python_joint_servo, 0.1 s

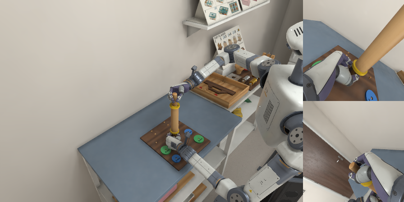R joints 67 70 -84 118 42 3 118, 529 -128 344, 5 98 -18, 100 -5 0, 6, tips 15 36 125, 24 59 125, 6 54 126, -10 40 66, -22 39 60. L joints 26 13 -57 78 54 -12 49, 531 -138 67, -6 -92 -38, -100 7 0, 10, tips 16 -28 124, 15 -61 125, 7 -45 63, -10 -42 56, -22 -41 51. Torso joints 857. Base. Camera 480 733 1009, 16 -77 -61, -99 -16 -5
right.servo_j([1.162, 1.228, -1.462, 2.057, 0.727, 0.044, 2.053])
right.gripper.move(0.006)
right.move_thumb(0.015, 0.036, 0.125)
right.move_index(0.024, 0.059, 0.125)
right.move_middle(0.006, 0.054, 0.126)
right.move_ring(-0.010, 0.040, 0.066)
right.move_little(-0.022, 0.039, 0.060)
left.servo_j([0.447, 0.230, -0.987, 1.368, 0.948, -0.215, 0.858])
left.gripper.move(0.010)
left.move_thumb(0.016, -0.028, 0.124)
left.move_index(0.015, -0.061, 0.125)
left.move_middle(0.007, -0.045, 0.063)
left.move_ring(-0.010, -0.042, 0.056)
left.move_little(-0.022, -0.041, 0.051)
torso.move(0.857)
base.move(0.000, 0.000, 0.000)

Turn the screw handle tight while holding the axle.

right.servo_j([1.163, 1.228, -1.463, 2.056, 0.726, 0.045, 2.054])
right.gripper.move(0.000)
right.move_thumb(0.015, 0.041, 0.125)
right.move_index(0.024, 0.054, 0.125)
right.move_middle(0.006, 0.051, 0.126)
right.move_ring(-0.010, 0.040, 0.065)
right.move_little(-0.021, 0.039, 0.060)
left.servo_j([0.448, 0.228, -0.987, 1.366, 0.948, -0.216, 0.858])
left.gripper.move(0.000)
left.move_thumb(0.021, -0.064, 0.108)
left.move_index(0.022, -0.028, 0.109)
left.move_ring(-0.010, -0.043, 0.056)
left.move_little(-0.021, -0.041, 0.051)
